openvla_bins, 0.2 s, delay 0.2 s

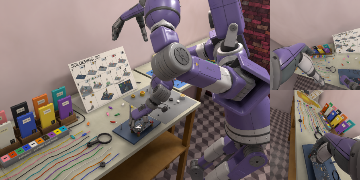R 19 196 1265, -3 86 51, -99 6 -15, 16, tips 15 31 124, 25 62 125, 6 62 125, -10 43 55. L -16 -206 984, -3 85 52, 98 12 -15, 96, tips 15 12 123, 21 -106 124, 4 -106 125, -13 -107 122. Base. Camera 877, 3 -85 -52

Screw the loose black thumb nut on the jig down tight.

130 129 129 127 128 128 3 128 128 128 128 128 128 128 128 128 128 128 128 128 128 128 128 128 128 255 128 128 128 128 128 128 128 128 128 128 128 128 128 128 128
